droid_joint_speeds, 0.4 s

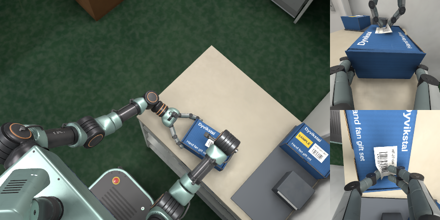R joints 29 -5 79 -3 -102 -12, 586 -198 921, 10 2 -99, 97 22 10, 13, tips 0 -16 145, 12 14 146, -12 14 146. L joints 27 -8 41 71 -70 -18, 560 -58 862, 15 -94 -31, -99 -15 -1, 126, tips 0 73 146, 12 -71 146, -12 -69 147. Torso joints 800. Base. Camera 268 -188 2234, 20 20 -96, 70 -71 0

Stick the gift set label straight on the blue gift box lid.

[0.07, 0.00, -0.12, -0.03, -0.09, 0.05, 0.90, 0.000, 0.000, 0.000, 0.000, 0.000, 0.000, 0.000, 0.000, 0.000, 0.00, 0.00, 0.00, 0.00, 0.00, 0.00, 0.12, 0.000, 0.000, 0.000, 0.000, 0.000, 0.000, 0.000, 0.000, 0.000, 0.000, 0.000, 0.000, 0.000]
